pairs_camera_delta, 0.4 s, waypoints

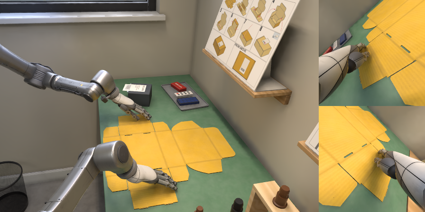R -59 294 876, -10 87 48, 90 -12 42, 41, tips 30 104 101, 29 156 103, 3 167 108, -19 157 105. L -158 76 1240, -11 86 49, -97 1 -23, 40, tips 30 -104 101, 29 -154 104, 5 -167 109, -19 -156 105. Base. Camera 1495, 3 -86 -51

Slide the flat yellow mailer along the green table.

R: position x=-63 y=-7 z=+14 rotation rx=-0.5 ry=-0.9 rz=+0.8 grip=-4 thumb thumb_x=+0 thumb_y=+0 thumb_z=+0 index index_x=+0 index_y=-1 index_z=+2 middle middle_x=+3 middle_y=-6 middle_z=+7 ring ring_x=+0 ring_y=-1 ring_z=+0 | L: position x=-62 y=-7 z=+13 rotation rx=-0.3 ry=-1.0 rz=+1.1 grip=-2 thumb thumb_x=+0 thumb_y=+1 thumb_z=+1 index index_x=+0 index_y=+0 index_z=+0 middle middle_x=-1 middle_y=+5 middle_z=+6 ring ring_x=+0 ring_y=+0 ring_z=+0 | base forward=+0 left=+0 turn_left=+0.0
